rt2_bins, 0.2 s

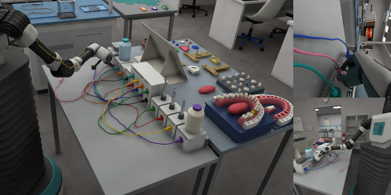R 618 -402 52, 53 -42 -74, 62 79 0, 0, tips 16 38 124, 16 60 126, 7 45 63, -10 43 56, -22 42 51. Base. Camera -1031 -1051 1022, 80 19 -57, 28 -95 9

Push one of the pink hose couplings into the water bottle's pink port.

0 128 128 128 128 128 128 255 128 111 134 125 146 135 128 128 128 128 128 128 128 128 128 128 128 128
